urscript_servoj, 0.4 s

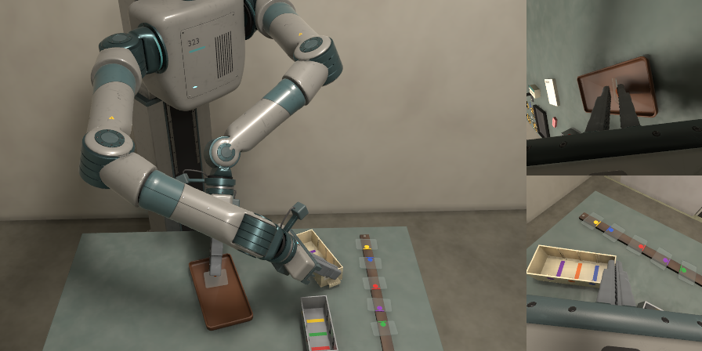R joints 90 40 -107 69 -42 48 -67, 776 -196 35, 20 68 -71, 96 -29 0, 1. L joints 95 -19 -110 76 -118 46 -10, 591 -378 33, 42 -48 -77, -68 39 -62, 14. Torso joints 653. Camera 1381 -924 1000, -60 53 -60, 67 74 -2
servoj([1.5714, 0.7063, -1.8591, 1.2124, -0.7302, 0.8344, -1.1648]) # right
rq_move(253) # right
servoj([1.6629, -0.3392, -1.9181, 1.3325, -2.0551, 0.8114, -0.1753]) # left
rq_move(227) # left
set_torso([0.653])

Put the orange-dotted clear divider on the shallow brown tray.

servoj([1.5712, 0.7060, -1.8588, 1.2117, -0.7296, 0.8353, -1.1648]) # right
rq_move(255) # right
servoj([1.6691, -0.3209, -1.9185, 1.4041, -2.0993, 0.8354, -0.1113]) # left
